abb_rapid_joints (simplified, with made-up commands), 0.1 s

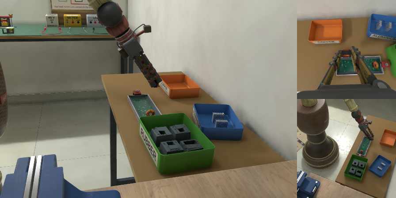R joints 4 15 55 75 89 6 82, 744 -15 106, 57 7 -82, 13 -99 0, 33. Torso joints 270. Camera 580 -1003 451, 14 91 -40, 99 -13 4
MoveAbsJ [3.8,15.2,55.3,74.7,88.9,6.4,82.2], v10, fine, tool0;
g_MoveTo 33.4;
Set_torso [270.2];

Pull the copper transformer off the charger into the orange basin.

MoveAbsJ [0.1,21.4,48.8,73.0,89.2,4.4,85.0], v400, fine, tool0;
g_MoveTo 0.0;
